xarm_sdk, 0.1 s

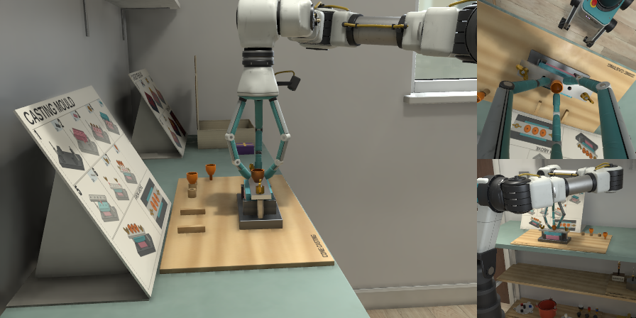R 504 -94 96, 1 2 -100, 0 100 2, 30, tips 0 -21 200, 18 11 199, -19 11 200. Base. Camera 473 851 334, 7 -97 -22, -100 -7 -2
arm.set_servo_cartesian([503.5, -94.2, 95.8, 178.8, 0.8, 179.9])
arm.set_gripper_position(147)
arm.move_thumb(0.0, -21.0, 199.6)
arm.move_index(18.2, 11.0, 199.4)
arm.move_middle(-19.2, 11.1, 199.9)
base.move(0.0, 0.0, 0.0)

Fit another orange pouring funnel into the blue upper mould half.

arm.set_servo_cartesian([504.1, -94.2, 101.6, 178.8, 0.8, 179.9])
arm.set_gripper_position(148)
arm.move_thumb(0.0, -21.6, 199.6)
arm.move_index(18.3, 11.1, 199.3)
arm.move_middle(-18.3, 11.1, 199.9)
base.move(0.0, -0.1, 0.0)
